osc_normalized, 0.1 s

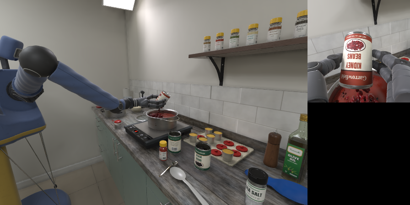R 572 -995 267, 72 -70 3, -66 -70 -27, 65, tips 0 -48 177, 15 40 178, -15 40 178. Base. Camera -324 -1437 468, 85 48 -22, 49 -87 -3

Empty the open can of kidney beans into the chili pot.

[-0.001, -0.001, 0.079, -0.011, 0.001, 0.007, 0.34, 0.000, 0.000, 0.000, 0.000, 0.000, 0.000, 0.000, 0.000, 0.000, 0.000, 0.000, 0.000]
